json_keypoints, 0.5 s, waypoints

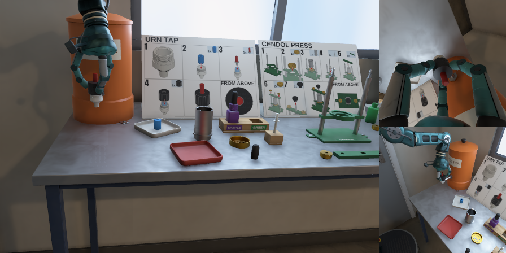R 584 20 145, 17 14 -98, 77 60 22, 33, tips 0 -27 151, 21 12 151, -21 12 151. Base. Camera -236 -262 334, 94 2 -34, 4 -100 5
{"arm": {"points": [564.0, 3.3, 262.5, 563.4, 4.1, 139.6, 604.2, 36.3, 151.2], "thumb": [0.0, -26.8, 151.5], "index": [20.6, 11.9, 151.0], "middle": [-20.9, 12.1, 151.0]}, "base": [0.0, 0.0, 0.000]}

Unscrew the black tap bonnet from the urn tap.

{"arm": {"points": [590.7, -5.5, 263.5, 588.9, 2.3, 142.2, 578.4, 38.2, 150.7], "thumb": [0.0, -3.3, 140.6], "index": [-5.4, -3.1, 135.0], "middle": [5.1, -2.9, 135.0]}, "base": [0.1, 0.0, 0.000]}
